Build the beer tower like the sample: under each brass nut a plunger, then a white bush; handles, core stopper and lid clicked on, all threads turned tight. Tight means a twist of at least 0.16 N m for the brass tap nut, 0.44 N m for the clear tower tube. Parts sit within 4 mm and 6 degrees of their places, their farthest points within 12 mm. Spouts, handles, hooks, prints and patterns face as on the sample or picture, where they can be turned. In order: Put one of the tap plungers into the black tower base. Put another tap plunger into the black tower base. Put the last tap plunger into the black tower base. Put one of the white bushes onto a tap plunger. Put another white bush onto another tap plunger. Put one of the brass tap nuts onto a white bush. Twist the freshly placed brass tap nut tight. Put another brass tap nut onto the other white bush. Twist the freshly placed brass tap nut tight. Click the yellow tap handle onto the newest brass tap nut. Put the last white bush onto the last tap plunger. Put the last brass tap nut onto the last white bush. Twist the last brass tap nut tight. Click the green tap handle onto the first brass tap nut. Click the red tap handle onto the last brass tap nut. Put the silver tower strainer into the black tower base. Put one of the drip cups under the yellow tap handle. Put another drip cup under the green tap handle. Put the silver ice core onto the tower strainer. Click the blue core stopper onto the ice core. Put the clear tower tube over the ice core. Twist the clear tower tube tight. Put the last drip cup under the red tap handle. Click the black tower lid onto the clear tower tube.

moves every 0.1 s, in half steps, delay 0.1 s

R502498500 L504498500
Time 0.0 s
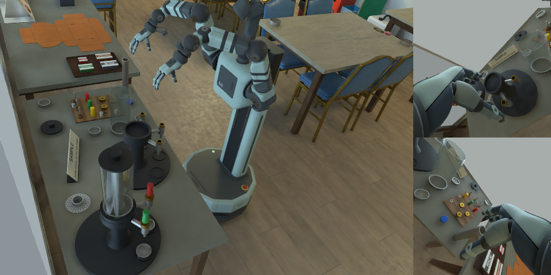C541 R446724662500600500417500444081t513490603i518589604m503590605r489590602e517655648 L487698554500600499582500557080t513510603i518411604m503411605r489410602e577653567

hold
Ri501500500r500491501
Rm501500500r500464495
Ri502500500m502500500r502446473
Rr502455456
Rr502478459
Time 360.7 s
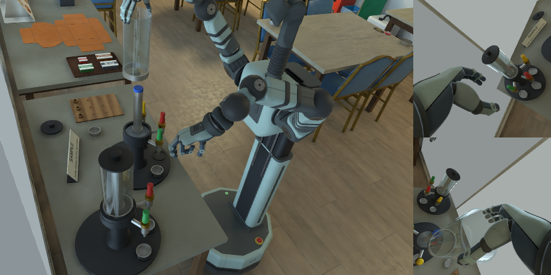C541 R461621529501600500446500416081t514483600i518592603m504590605r490587603e519623577 L514661415500600500599500513055t513495604i520427605m506427606r492466555e601626444

R521522468500492502500
R511532491e506494504
R504524502
R504510504
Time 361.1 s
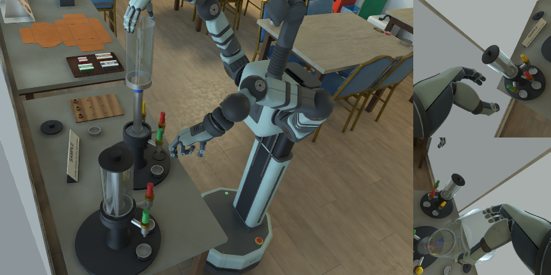C541 R463626524500600500449500414081t514483600i518592603m504589605r490587603e522622577 L514661415500600500599500513055t513495604i520427605m506427606r492466555e601626444

hold
hold
hold
R504498502t494516504
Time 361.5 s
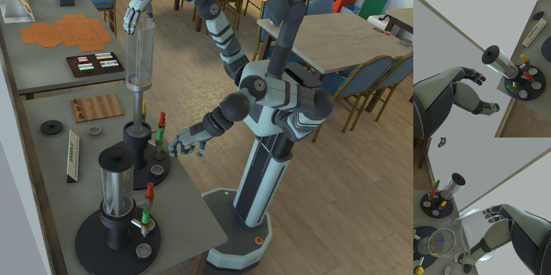C541 R464627524500600500449500414081t514483600i518592603m504589605r490587603e522621578 L514661415500600500599500513055t513495604i520427605m506427606r492466555e601626444

hold
R503500506
R503500506
hold
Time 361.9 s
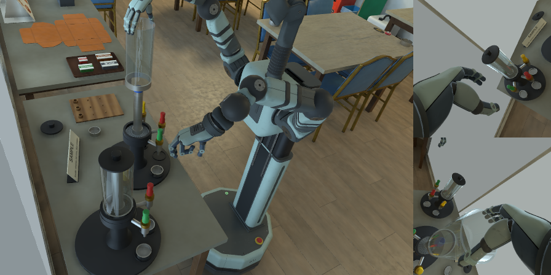C541 R463627525500600500449500414081t512481599i518590603m504589606r490586604e522621578 L514661415500600500599500513055t513495604i520427605m506427606r492466555e601626444

Rm501488501r502493501
hold
R506500502
R506514499t497517504
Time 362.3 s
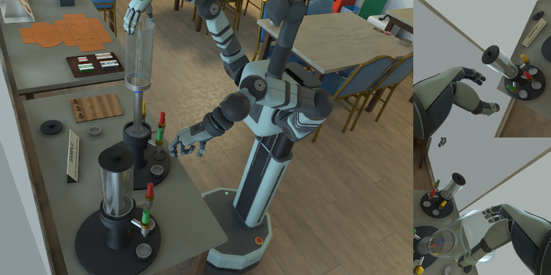C541 R463627525500600500449500414081t511481599i518590603m504589606r490586604e522621578 L514661415500600500599500513055t513495604i520427605m506427606r492466555e601626444

R508530497
R508548497
R506560499502498500500
R506568501
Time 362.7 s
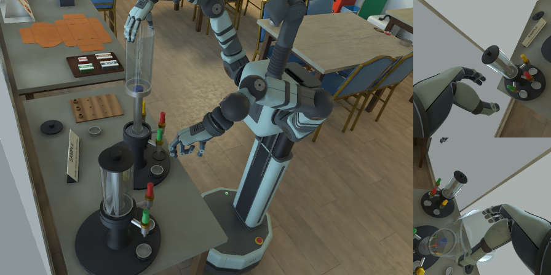C541 R464637524500600500449500414081t512482600i518591603m504589606r490586604e528618576 L514661415500600500599500513055t513495604i520427605m506427606r492466555e601626444

R504572502500500500500t498517504
R504574502
R504574502
R504572504
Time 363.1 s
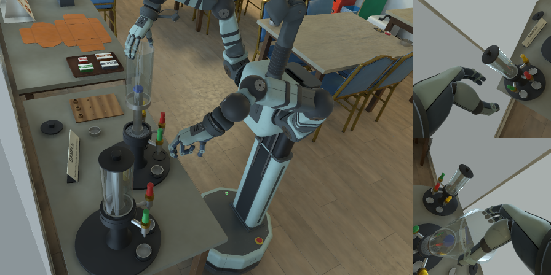C541 R464653524500600500449500414081t513482600i518591603m504589606r490586604e537615567 L514661415500600500599500513055t513495604i520427605m506427606r492466555e601626444

R502570504
R502572504
R504574502
R504574502
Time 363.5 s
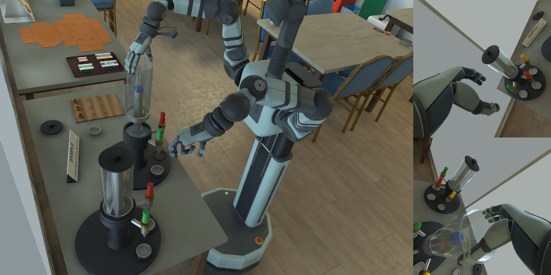C541 R464669524500600500449500414081t513482600i518591603m504589606r490586604e539616559 L514661415500600500599500513055t513495604i520427605m506427606r492466555e601626444

R504570502
R502560502
R502546502
R504524502
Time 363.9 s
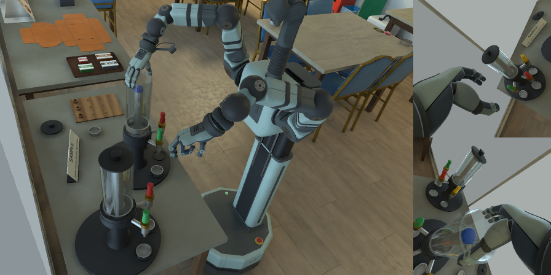C541 R464682524500600500449500414081t513482600i518590603m504589606r490586604e538619554 L514661415500600500599500513055t513495604i520427605m506427606r492466555e601626444

R504506504
hold
hold
hold
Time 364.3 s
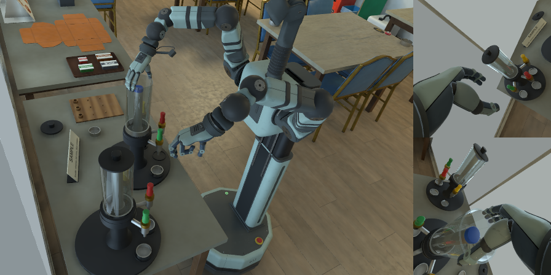C541 R464683524500600500449500414081t513482600i518590603m504589606r490586604e538619554 L514661415500600500599500513055t513495604i520427605m506427606r492466555e601626444

hold
R500496500
hold
hold
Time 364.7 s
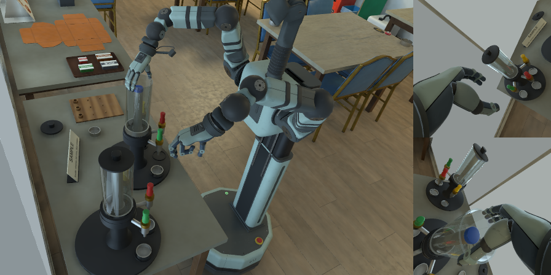C541 R464683524500600500449500414081t513482600i518590603m504589606r490586604e538619554 L514661415500600500599500513055t513495604i520427605m506427606r492466555e601626444

hold
hold
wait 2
R504498504
R503500506
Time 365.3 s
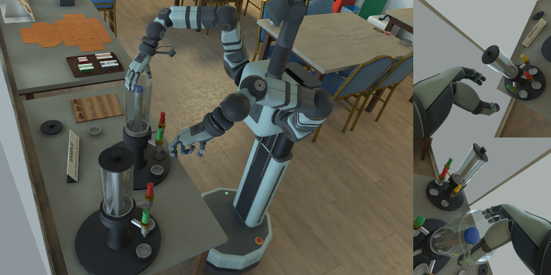C541 R464683524500600500449500414081t513482600i518590604m504589606r490586604e538619554 L514661415500600500599500513055t513495604i520427605m506427606r492466555e601626444

R503500506
R503500506
R503502508
R503502508500500498500
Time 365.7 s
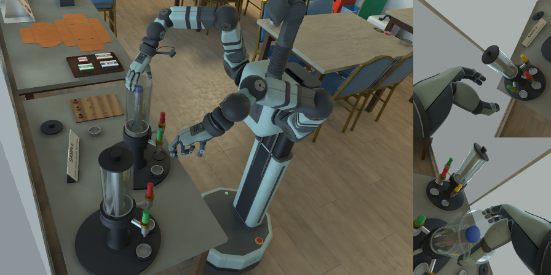C541 R464684525500600500449500414081t513482600i518590604m504589606r490586604e538619554 L514661415500600500599500513055t513495604i520427605m506427606r492466555e601626444

R501502506
R502504502i498481503m501487501
R502508502
R504510500
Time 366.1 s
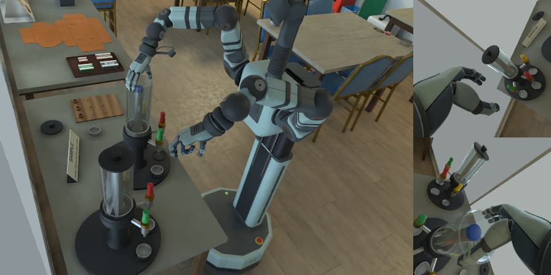C541 R464685525500600500449501414081t513482600i518588604m504589606r490586604e538619554 L514661415500600500599500513055t513495604i520427605m506427606r492466555e601626444

hold
hold
R502508500
hold
R504508500500500500500
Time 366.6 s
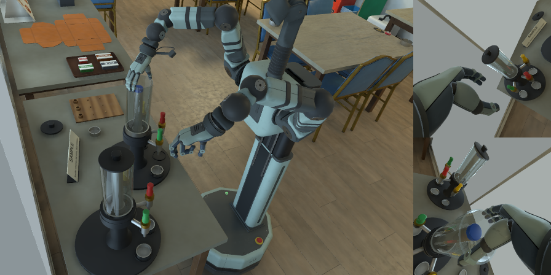C541 R464685526500600500449500414081t512481599i518588604m503589606r490586604e537619554 L514661415500600500599500513055t513495604i520427605m506427606r492466555e601626444

R504500500
R504492500
R502492500
hold
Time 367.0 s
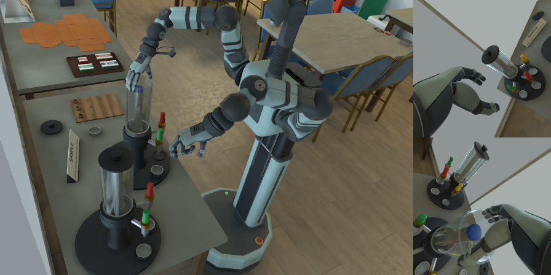C541 R464684525500600501449501414081t513481599i518588604m504588606r490586604e538619554 L514661415500600500599500513055t513495604i520427605m506427606r492466555e601626444

hold
hold
Ri498484503r501494501
hold
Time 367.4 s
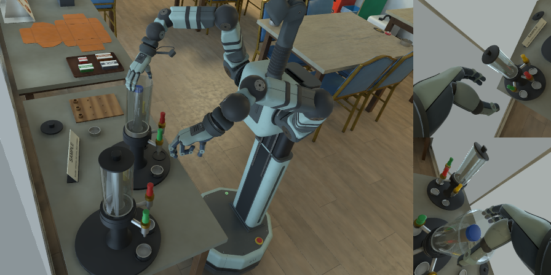C541 R465684525500600500449501414081t513481599i518588604m504589606r490586604e538619554 L514661415500600500599500513055t513495604i520427605m506427606r492466555e601626444

hold
hold
hold
hold
R502496502502500500500
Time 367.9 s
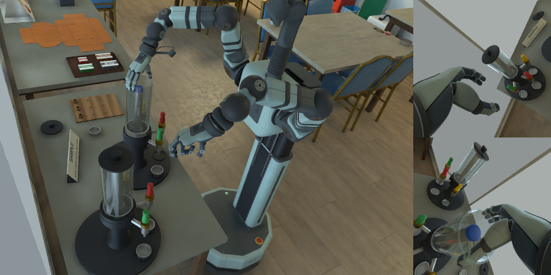C541 R464684525500600501449501414081t513481599i518588604m504589606r490586604e538619554 L514661415500600500599500513055t513495604i520427605m506427606r492466555e601626444

hold
R502496502502500498500
R502496502504500498500
R500496502
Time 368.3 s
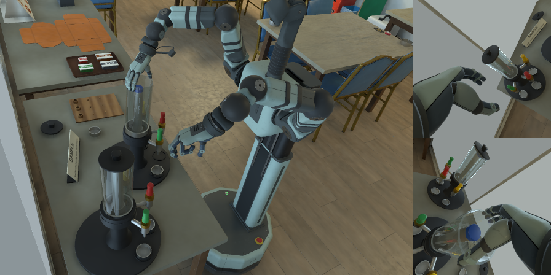C541 R464684525501600502449503414081t513481599i518588604m504588606r490586604e538619554 L514661415500600500599500513055t513495604i520427605m506427606r492466555e601626444

R500498502502500500500
R502500502
R502502502
R502504502
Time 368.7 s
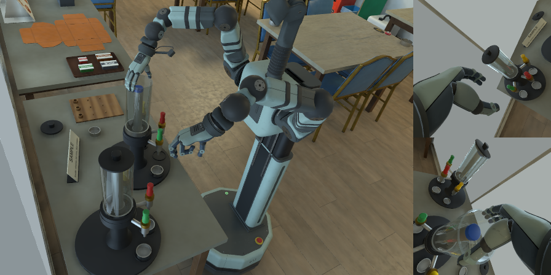C541 R464684525502600504449504414081t513481599i518588604m504589606r490586604e537620554 L514661415500600500599500513055t513495604i520427605m506427606r492466555e601626444

R504508502
hold
R502506502
hold
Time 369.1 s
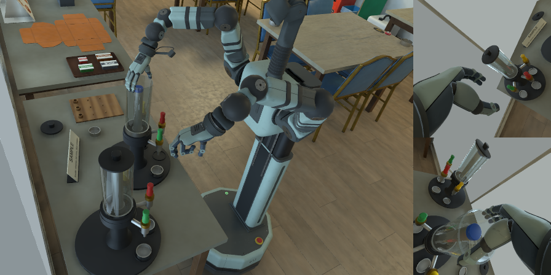C541 R464685525501600504449504414081t513481599i518588604m503588606r490586604e537620553 L515661415500600500599500513055t513495604i520427605m506427606r492466555e601626444

hold
R500498504
R500490504
R500490504
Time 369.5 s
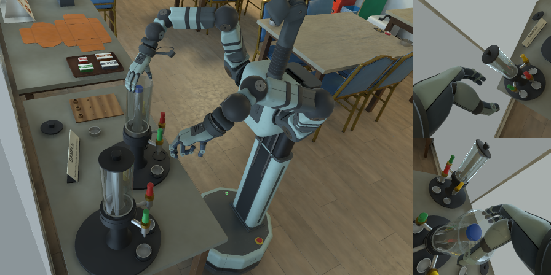C541 R464684525501600504449504414081t513481599i518588604m503588606r490586604e537620554 L514661414500600500599500513055t513495604i520427605m506427606r492466555e601626444

R502490502500500500500
hold
hold
hold
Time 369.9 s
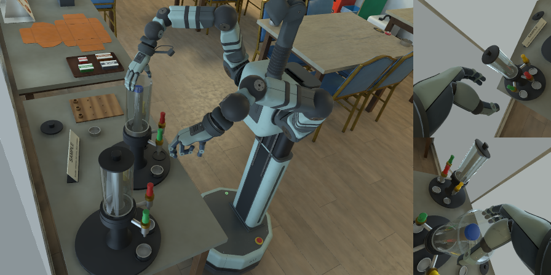C541 R464683525502600504449504414081t513481599i518588604m503588606r490586604e537619554 L514661415500600500599500513055t513495604i520427605m506427606r492466555e601626444

Rt495518504
hold
hold
hold
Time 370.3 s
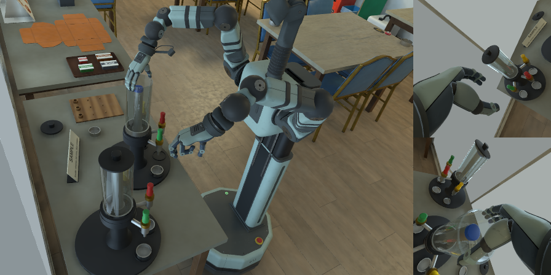C541 R464683525502600504449504414081t513481599i518588604m503589606r490586604e537619554 L514661415500600500599500513055t513495604i520427605m506427606r492466555e601626444

hold
hold
R502498502502500500500
hold
R500498500
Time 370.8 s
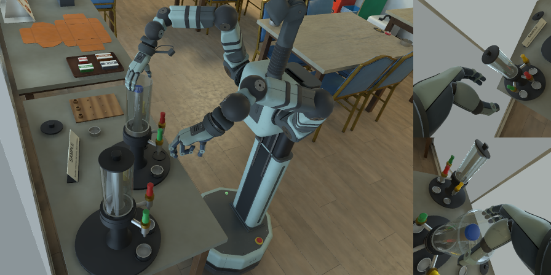C541 R464684525502600505449505414081t513481599i518588604m503589606r490586604e537619554 L514661415500600500599500513055t513495604i520427605m506427606r492466555e601626444

hold
R502498502502500498500
R502500502
R502502502500500500500
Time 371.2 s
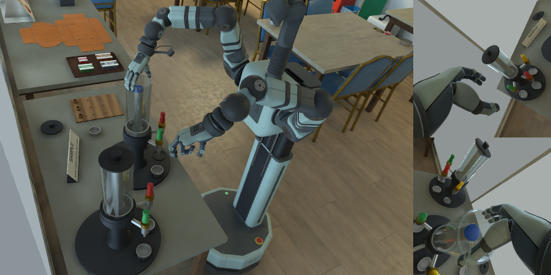C541 R464684525503600506449506414081t513481599i518588604m503589606r490586604e537620554 L514661415500600500599500513055t513495604i520427605m506427606r492466555e601626444

R504506502
R504506502
R502502502
hold
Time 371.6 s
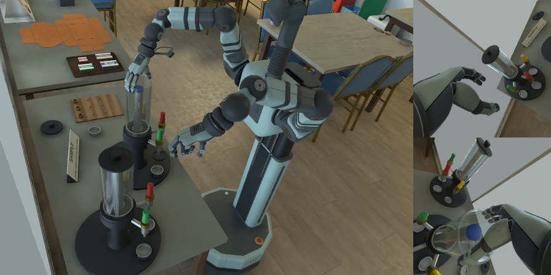C541 R464685525503600506449506414081t513481599i518588604m503589606r490586604e537620553 L514661415500600500599500513055t513495604i520427605m506427606r492466555e601626444

hold
hold
R504502504494500503500t498533506i499475504m500481501r501491501
R506508504490500505500t502535506i499478503m500484501r501492501
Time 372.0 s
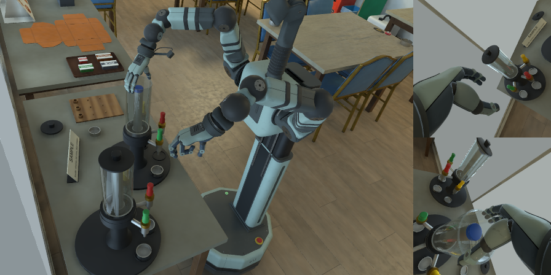C541 R464686525502600504449505414081t512481599i518588604m503588606r490586604e537620553 L514661415500600500599500513055t513495604i520427605m506427606r492466555e601626444

R504504504492500505500t499511504i499493502m500495501r500498501
Rt500501500i500502499m500502499r500502500
Rt499501500r500502499
R498506500t499500500i500501500m501502499r500502499
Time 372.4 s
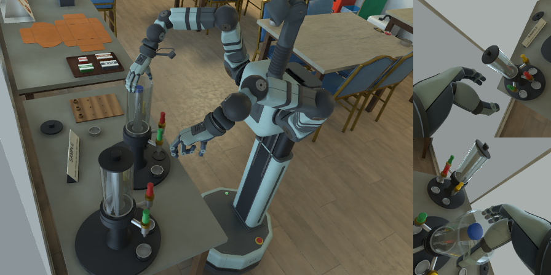C541 R464686525500600502449501414081t513479598i518590603m503589606r489586604e537620553 L514661415500600500599500513055t513495604i520427605m506427606r492466555e601626444

Rt499500500i500501500m501502499r500502499
Rt499499499i499502500m500504498r500504498
Rt504495496i499503499m500507495r501507496
Rt501493494i499509494m500510493r501512493
